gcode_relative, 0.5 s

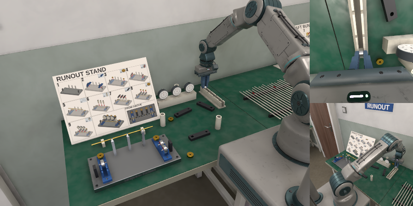R 688 -64 50, 1 0 -100, -1 100 0, 11. Base. Camera -246 560 668, 79 -28 -55, -37 -93 -6

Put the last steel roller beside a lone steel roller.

G91 G1 X-2.4 Y4.9 Z27.4 A0.0 B0.0 C0.0 S0.0
